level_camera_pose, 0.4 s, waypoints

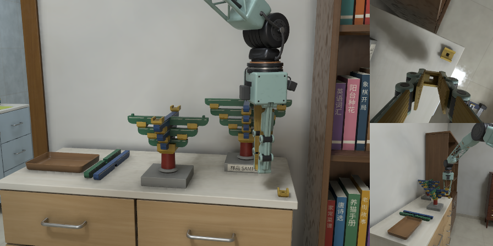R 203 296 961, 1 100 0, 9 0 -100, 27. Camera 378, 0 19 98, 100 1 0
R551574490501600500509500400027

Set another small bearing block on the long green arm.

R540556496500600500550500414000
